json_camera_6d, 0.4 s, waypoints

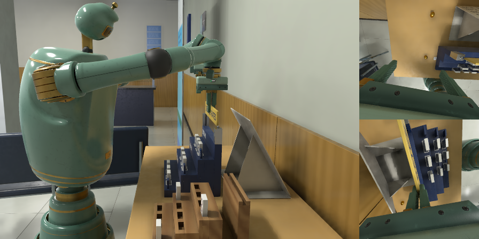R 118 -39 1207, -1 99 17, -100 0 -5, 5. L 93 -139 1503, -1 99 17, -13 17 -98, 110. Base. Camera 441, 1 -99 -17
{"right": {"position": [0.118, -0.039, 1.207], "rotation": [0.050, 0.172, -0.984, -0.999, 0.002, -0.050], "gripper": 0.005}, "left": {"position": [0.093, -0.139, 1.503], "rotation": [0.992, 0.029, -0.126, -0.129, 0.168, -0.977], "gripper": 0.110}, "base": [0.000, 0.000, 0.000]}

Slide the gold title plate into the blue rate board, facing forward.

{"right": {"position": [0.119, -0.029, 1.208], "rotation": [0.050, 0.172, -0.984, -0.999, 0.002, -0.050], "gripper": 0.000}, "left": {"position": [0.093, -0.139, 1.503], "rotation": [0.992, 0.029, -0.127, -0.130, 0.168, -0.977], "gripper": 0.110}, "base": [0.000, 0.000, 0.000]}
